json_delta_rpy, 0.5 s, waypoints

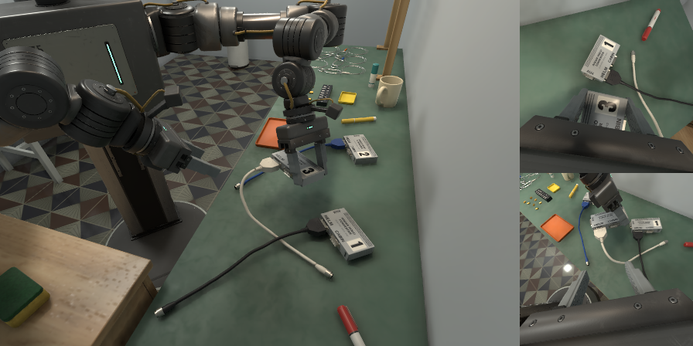R 452 178 204, -6 68 -73, 99 11 3, 65. L 508 395 119, 48 -4 -88, 12 -99 12, 65. Camera 904 91 554, -69 31 -66, 44 90 -4

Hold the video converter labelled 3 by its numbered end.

{"right": {"position": {"x": -3.7, "y": 35.9, "z": -29.6}, "rotation": {"roll": -4.6, "pitch": -0.3, "yaw": 7.3}}, "left": {"position": {"x": -0.6, "y": -60.9, "z": 1.4}, "rotation": {"roll": -2.9, "pitch": 0.1, "yaw": 6.2}, "grip": 0.50}}
